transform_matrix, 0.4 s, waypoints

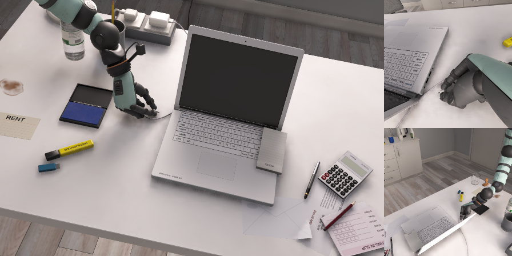R 249 -155 746, 69 0 -72, -36 -87 -34, 0, tips 15 35 125, 21 54 126, 5 44 69, -12 41 61, -27 39 56. Base. Camera 76 -983 1628, 23 63 -74, 97 -22 11
matrix: 0.624 -0.363 0.692 0.249 -0.499 -0.866 -0.004 -0.155 0.601 -0.343 -0.722 0.746; gripper: 0.000; thumb: 0.015 0.035 0.125; index: 0.021 0.054 0.126; middle: 0.005 0.044 0.069; ring: -0.012 0.041 0.061; little: -0.027 0.039 0.056
base: 0.000 0.000 0.000

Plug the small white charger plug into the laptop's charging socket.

matrix: 0.685 -0.378 0.623 0.251 -0.442 -0.895 -0.058 -0.154 0.580 -0.236 -0.780 0.748; thumb: 0.016 0.041 0.123; index: 0.021 0.049 0.124; middle: 0.005 0.043 0.068; ring: -0.012 0.041 0.060
base: 0.000 0.000 0.001
